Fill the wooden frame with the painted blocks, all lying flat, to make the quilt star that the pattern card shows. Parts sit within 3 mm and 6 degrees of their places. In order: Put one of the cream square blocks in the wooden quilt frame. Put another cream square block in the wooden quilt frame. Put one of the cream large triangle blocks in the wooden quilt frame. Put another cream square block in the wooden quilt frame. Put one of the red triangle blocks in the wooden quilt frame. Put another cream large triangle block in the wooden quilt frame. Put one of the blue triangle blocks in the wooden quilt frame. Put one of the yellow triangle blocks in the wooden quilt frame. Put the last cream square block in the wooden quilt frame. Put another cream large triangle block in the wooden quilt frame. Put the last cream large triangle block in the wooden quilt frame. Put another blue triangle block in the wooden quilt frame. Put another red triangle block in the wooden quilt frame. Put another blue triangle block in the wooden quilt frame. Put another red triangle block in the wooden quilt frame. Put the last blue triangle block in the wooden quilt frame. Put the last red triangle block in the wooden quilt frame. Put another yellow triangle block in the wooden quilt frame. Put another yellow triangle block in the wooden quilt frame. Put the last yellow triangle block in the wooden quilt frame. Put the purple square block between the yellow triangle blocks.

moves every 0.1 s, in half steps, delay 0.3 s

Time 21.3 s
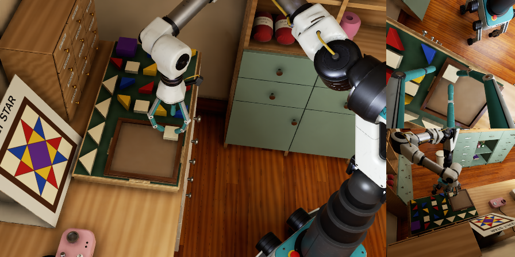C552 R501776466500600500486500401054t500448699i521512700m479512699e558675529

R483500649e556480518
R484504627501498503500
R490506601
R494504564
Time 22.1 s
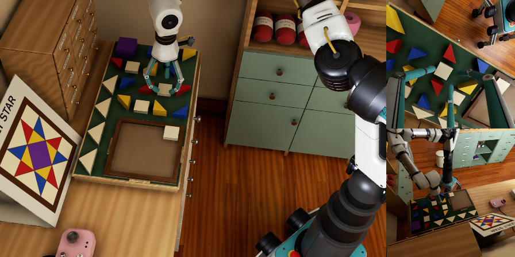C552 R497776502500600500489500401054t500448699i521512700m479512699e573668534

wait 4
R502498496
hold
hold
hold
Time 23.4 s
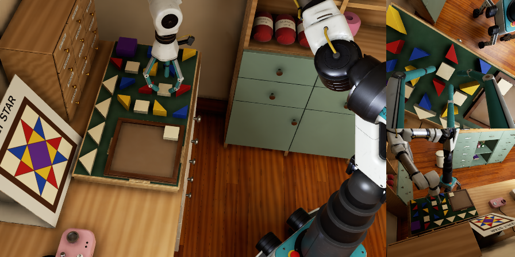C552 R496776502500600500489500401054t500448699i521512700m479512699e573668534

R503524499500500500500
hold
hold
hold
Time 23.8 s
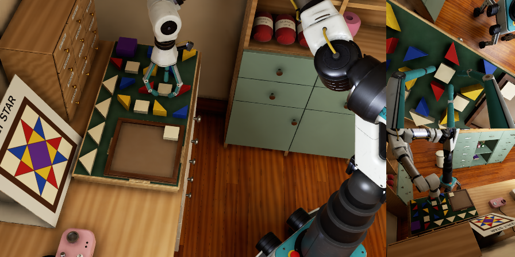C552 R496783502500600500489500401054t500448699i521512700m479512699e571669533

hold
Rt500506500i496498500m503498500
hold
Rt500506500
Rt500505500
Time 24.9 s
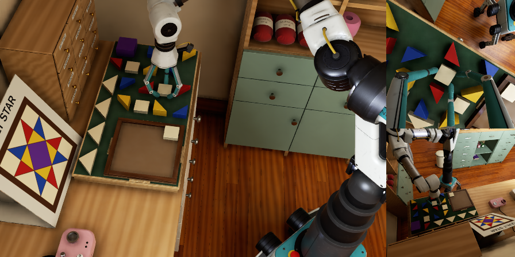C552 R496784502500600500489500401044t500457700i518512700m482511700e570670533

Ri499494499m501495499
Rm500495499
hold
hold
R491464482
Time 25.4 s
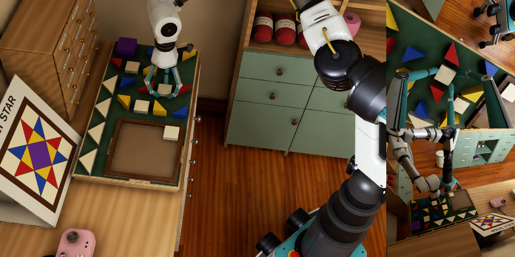C552 R496784502500600500489500401043t500456699i518510699m483510700e570670533

R478436463e486504496
R457436427e457522488
R439458396e424544478
R425482374
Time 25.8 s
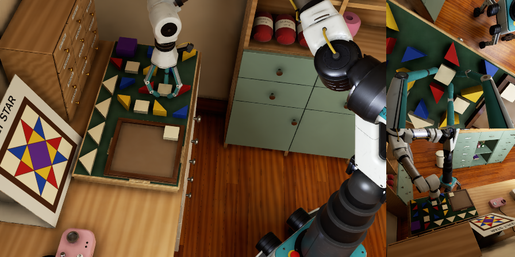C552 R496783502500600500489500401043t500456699i518510700m482510700e570669533

R419494362
R416496359
R420498360
R431510379
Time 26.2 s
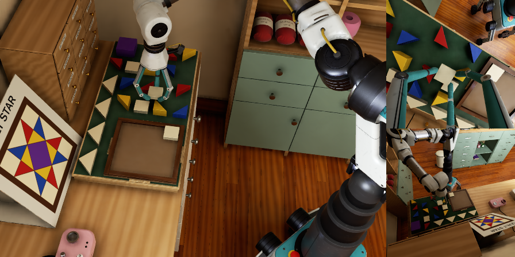C552 R486775486500600500489500401043t500456699i517510700m482510700e557677528

R448522405
R468522441
hold
hold
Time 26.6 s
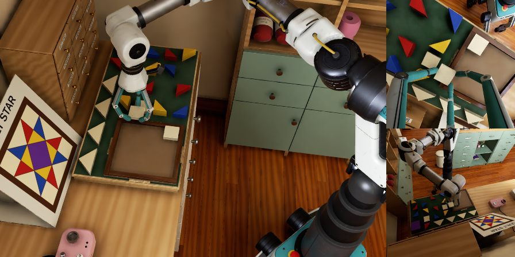C552 R473776465501600500489500401043t500456699i517510700m482510700e541689519

hold
hold
hold
hold
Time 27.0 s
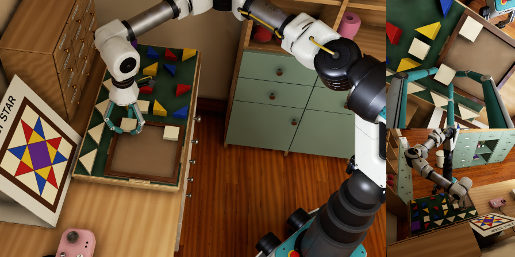C552 R470779460500600500489500401043t500456699i517510700m482510700e538691516

hold
hold
R504496502
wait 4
R503500499
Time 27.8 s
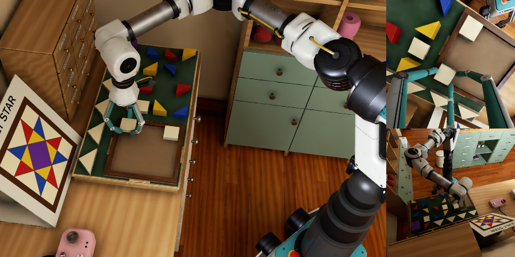C552 R470779460500600500489500401043t500456699i517510700m482510700e538691516

R503506499
R501510498
R501512498
R500508500
R501504503
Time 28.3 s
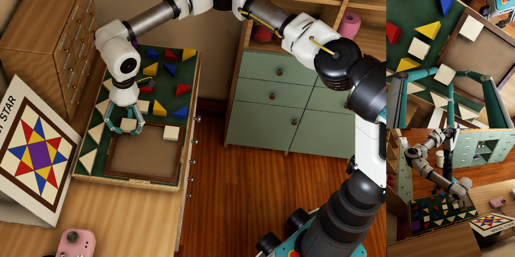C552 R470780460500600500489500401043t500456699i517510700m482510700e538691516

hold
hold
R502496501
hold
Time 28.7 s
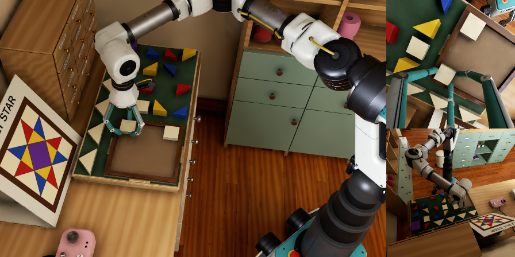C552 R470781460500600500489500401043t500456699i518510700m482510700e538692516

hold
Rt500493500i504502500m496502500
hold
Rt500493500
Rt500493500i501501500m499501500
Rt500493500i499500500
R503498499i498499500m500500501
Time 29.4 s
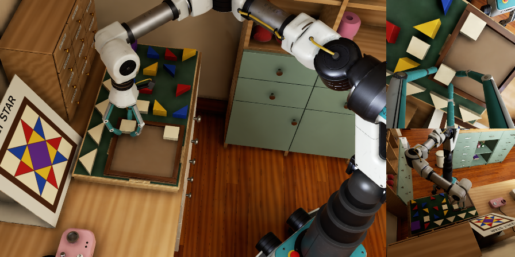C552 R469781460500600500489500401050t500451699i520511700m480511700e538692516

Rm501500501
Rm502499501
hold
Rm501499500
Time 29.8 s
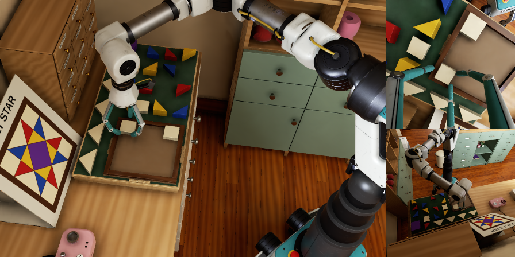C552 R469781460500600500489500401055t500443699i519511700m481511701e538692516

Rm499499499
Rm497500499
Rm498500499
hold
R503496499t500503500i506504500m495504500
R503488499t500509500
R501480503t500512500
R492468512500492500500t500512500
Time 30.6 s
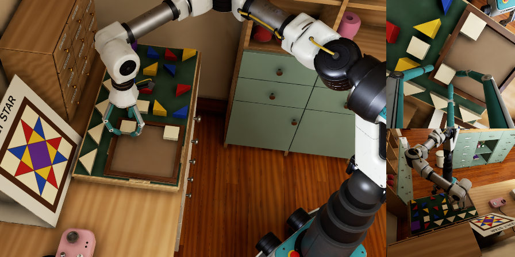C552 R469781460500600500489500401056t500443699i520511700m480511700e538692516

R478460527500482500500t500512500
R455466554500466500500t500512500
R434476579500452500500t500512500
R420490599500440500500t500501500i496498499m503498499
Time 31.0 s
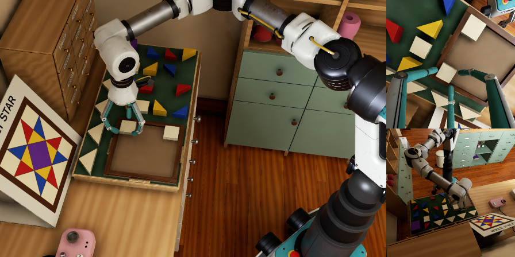C552 R469779461500600500491500400055t500456699i525515700m476514700e538691516

R416496604500436500500t500504499i491495498m508495498
R428500592500444500500t500503500i501500500m499500500
R444504571502454501500t500506499i498498499m502499499
R465502546501472503500t500502501i505503501m495503501
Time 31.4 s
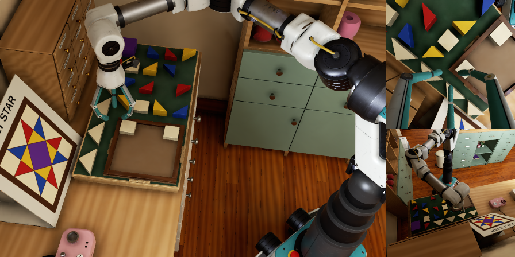C552 R458775473501600500516500401046t500466699i523514699m477514699e537692515

R484500524501484503500
R496498509
hold
hold
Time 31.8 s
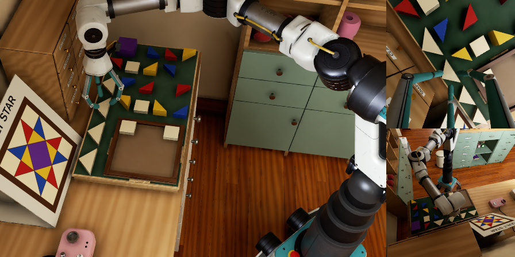C552 R449776484501600500539499408042t500471700i523513699m477513699e534695512

hold
R503514499
R501532498
R501540498
R501536498
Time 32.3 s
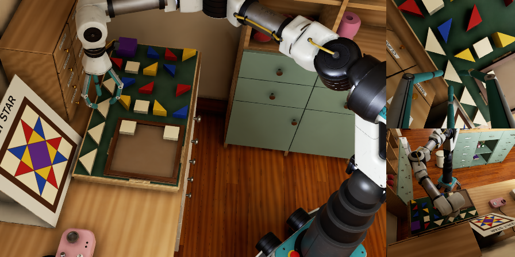C552 R449777485500600500540500408044t500471700i524514699m476514700e534695512

R503522499
hold
hold
R503500499
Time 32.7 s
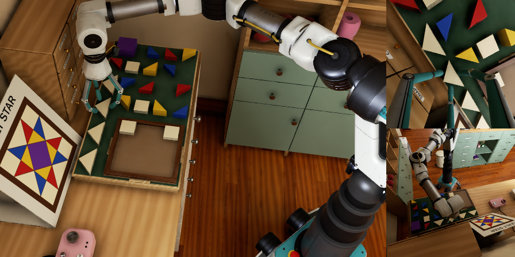C552 R448783485500600500540500408044t500471700i524514699m476514700e534696511

R503498499
hold
Rt500504500i498499500m502499500
Rt500506500i496497500m504497500
hold
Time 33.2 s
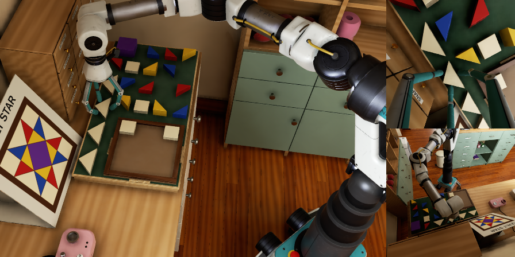C552 R448784485500600500540500408044t500471700i524514699m476514700e534696511

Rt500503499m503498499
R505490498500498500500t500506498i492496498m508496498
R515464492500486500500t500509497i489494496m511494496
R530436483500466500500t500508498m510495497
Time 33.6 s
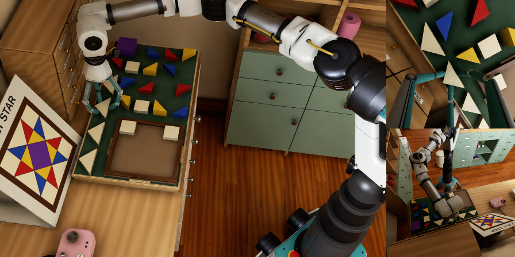C552 R448784485500600500540500408036t500476700i522512700m479512700e533696511

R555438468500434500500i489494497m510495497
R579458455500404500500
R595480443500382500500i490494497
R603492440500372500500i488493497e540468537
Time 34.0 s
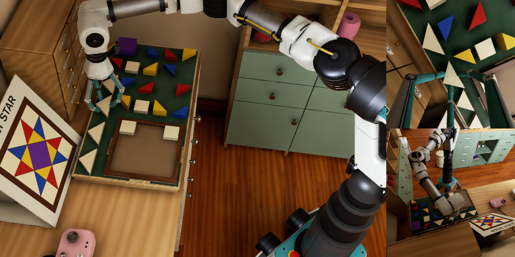C552 R450778483500600500549500413033t500478699i521512699m480511699e535695513

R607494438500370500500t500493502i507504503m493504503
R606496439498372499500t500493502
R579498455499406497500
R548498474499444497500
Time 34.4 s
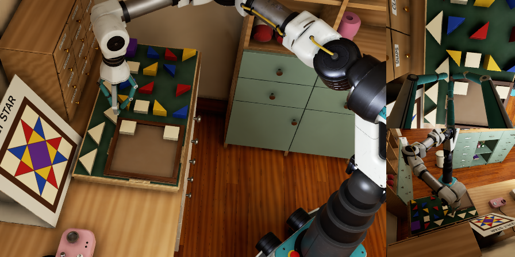C552 R466775474499600501594501466016t500483698i511507697m488507697e542687520

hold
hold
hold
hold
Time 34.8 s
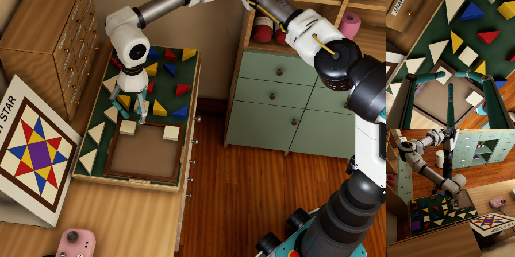C552 R475775468499600501600501505031t500478699i519511700m481511700e545685522

R496482505500512500500t500499500i501501500m499500500
R485470508500528500500t500493500i506503500m494503500
R469470519499554502500
R455480525500578500500
R445490532500594500500t500499500
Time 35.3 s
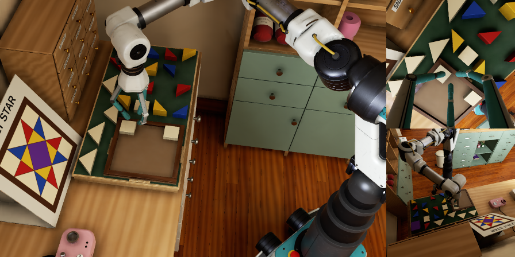C552 R476775468500600500600500506031t500478699i519511700m481511700e545685522

R440494534500602500500
R437496535500604500500
R440500534502602501500
R449516529502588501500
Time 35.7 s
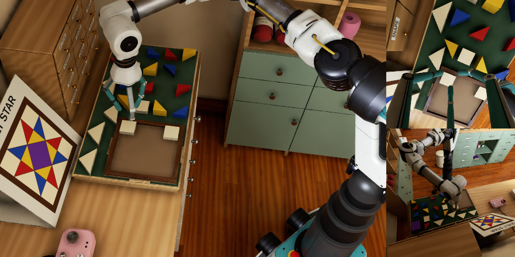C552 R469771472500600500596500471044t500471699i525514700m475514700e544686521

R461532521502570501500
R477530516501544503500
hold
R498506504499510502500
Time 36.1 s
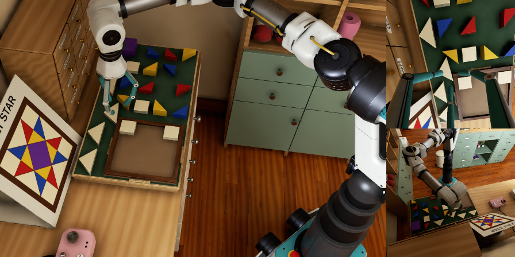C552 R459772477501600500567500425044t500471699i525514700m475514700e539690517

hold
hold
hold
R503510499
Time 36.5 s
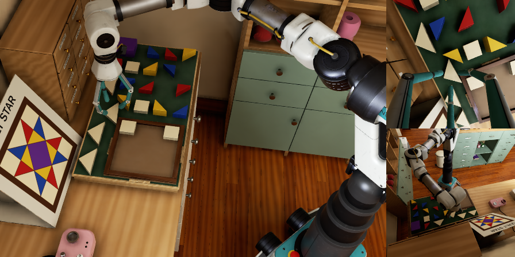C552 R456776479500600500551500414044t500471699i525514700m475514700e538692516

R501522498
R501532498
R501534498
R503528499
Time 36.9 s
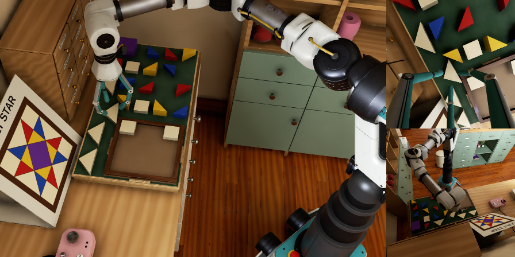C552 R456778479500600500551500414044t500471699i525514700m475514700e538692516

R503520499
hold
hold
hold
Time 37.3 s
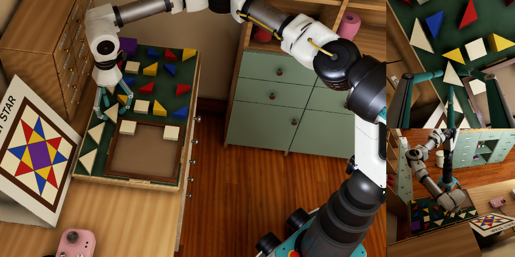C552 R456782479500600500551500414044t500471699i525514700m475514700e537693515

hold
Rt500502500i497498500m503499500
Rt500505500i495497500m505498500
R503498499m505497500
Rt500504500
Rt500503499i494497498m505497498
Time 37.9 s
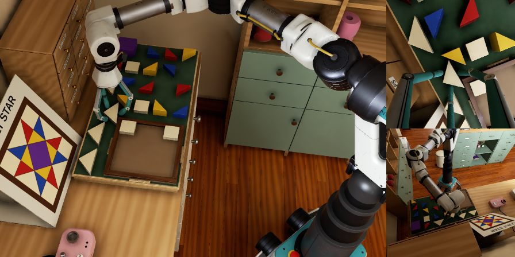C552 R456784479500600500551500414044t500471699i524514700m476514700e537693515

Rt500507498i489494496m510494497
R503494499t500507498i488494496
R504482500i489494497m510495497
R505466498500498500500i490494497
R514450493500486500500m510496497
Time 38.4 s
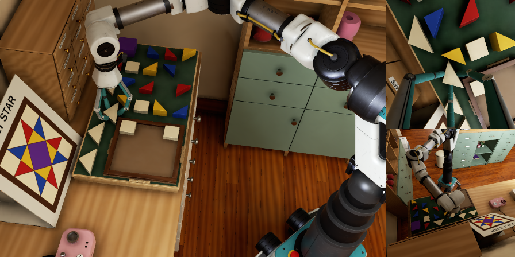C552 R456784479500600500551500414034t500476699i520511699m480511699e537693515

R524444487500468500500
R544454477502438501500
R565470466502410501500
R578484457500390500500
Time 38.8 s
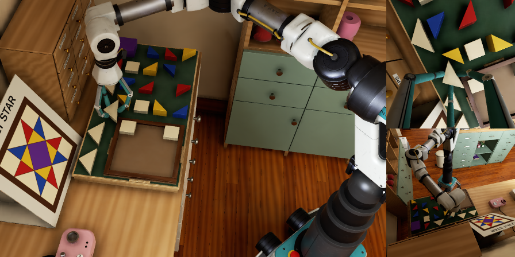C552 R457779478500600500554500416033t500476699i520511699m480511699e537692516

R583490455500382500500
R586492454501378498500e529480523
R587494452501378498500
R587496452499376497500
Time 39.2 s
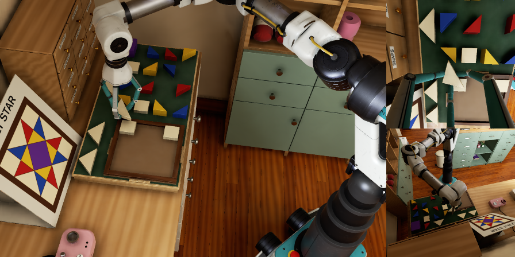C552 R467775472499600500590501456033t500476699i520511699m480511699e543687520

R586500454499380497500
R573502462498396499500
R559504468498418499500
R538502480498448499500
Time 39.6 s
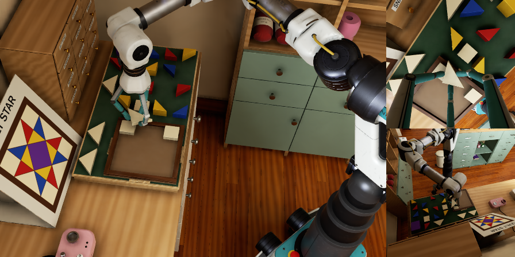C552 R478774466500600501599500513033t500476699i520511699m480511699e546684522

hold
hold
hold
hold
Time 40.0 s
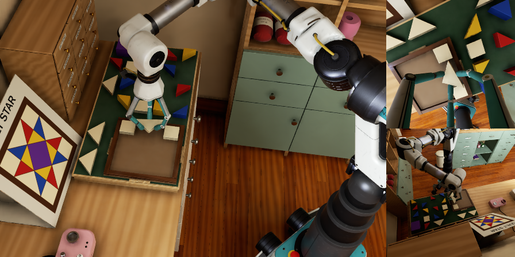C552 R487775461500600500585500553033t500476699i520511699m480511699e548682524

hold
R502510501
R502520501
R502526501
R503524499
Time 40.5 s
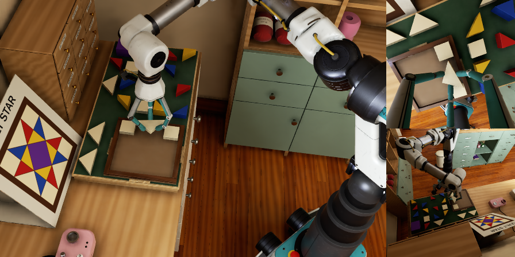C552 R488776461500600500583500555033t500476699i520511699m480511699e548682524

R503520499
R503514499
R502508501502504501500
R502504505502510501500m510497497
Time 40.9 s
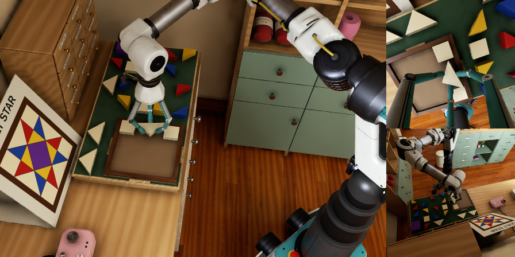C552 R487780461500600500583500555033t500476699i520511699m480511699e548683523

R503500508500518500500
R502498510500522500500
R502496510499522502500
R500496509500520500500
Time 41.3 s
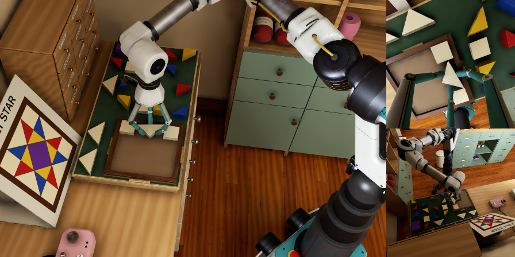C552 R487781462500600500585500553033t500476699i520511699m481512699e547683523

R502496505500514500500
hold
hold
hold
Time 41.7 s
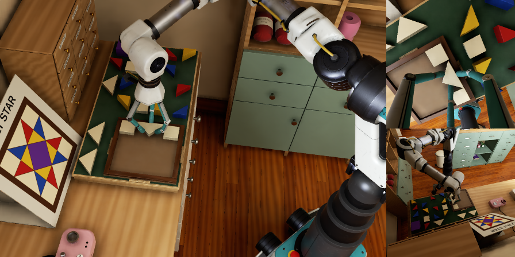C552 R487781463500600500590500543033t500476699i520511699m480512699e548682524

hold
Rt500503499i495497499m505498499
Rt500499500i500500501m500500501
Ri501500500m499501500
Rt500498500i501501500m499501500
Rt500498500i502501499m498501499
